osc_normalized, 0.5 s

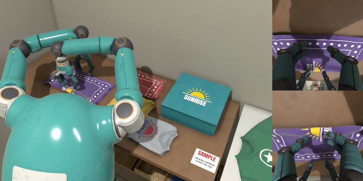R 413 143 44, 7 0 -100, 32 95 2, 50, tips 0 -34 146, 12 33 147, -12 33 146. L 535 100 45, -7 5 -100, -33 -94 -3, 50, tips 0 34 145, 12 -33 146, -12 -33 147. Base. Camera -488 -357 897, 73 12 -68, 16 -99 0

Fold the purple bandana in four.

[0.000, 0.004, -0.028, -0.003, 0.004, -0.009, 0.20, 0.000, 0.000, 0.000, 0.000, 0.000, 0.000, 0.000, 0.000, 0.000, -0.001, -0.005, -0.031, 0.001, 0.002, -0.018, 0.20, 0.000, 0.000, 0.000, 0.000, 0.000, 0.000, 0.000, 0.000, 0.000, 0.000, 0.000, 0.000]
